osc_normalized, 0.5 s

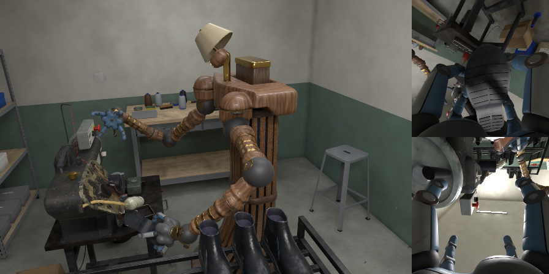R 679 -248 1239, 19 98 0, -71 14 70, 195, tips 0 -106 180, 110 0 179, 0 110 179, -110 0 179. L 530 309 867, 40 -82 -41, 7 48 -88, 96, tips 0 76 178, 38 -9 178, 1 -40 178, -76 11 179. Base. Camera 635 1615 1823, -26 -90 -36, -96 29 -4

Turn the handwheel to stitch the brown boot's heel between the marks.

[0.394, -0.035, -0.415, 0.000, 0.000, 0.000, -1.00, 0.000, -0.029, -0.012, 0.000, 0.000, 0.000, 0.000, 0.000, 0.000, 0.000, 0.000, 0.000, 0.002, 0.001, -0.001, 0.000, 0.000, 0.000, 0.17, 0.000, 0.000, 0.000, 0.000, 0.000, 0.000, 0.000, 0.000, 0.000, 0.000, 0.000, 0.000, 0.000, 0.000, 0.000]
